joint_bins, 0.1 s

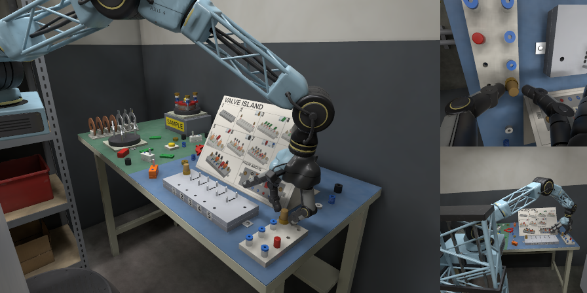R joints 52 66 6 60 1 61 -140, 628 -616 48, 0 16 -99, 0 99 16, 30, tips 0 -28 176, 30 125 157, 0 25 178, -30 125 157. Torso joints 594. Base. Camera 150 -1007 443, 54 77 -35, 82 -57 0

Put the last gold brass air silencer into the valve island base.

128 128 128 128 128 128 129 41 128 130 128 128 128 128 128 126 128 128 128 128 128 128 128 128
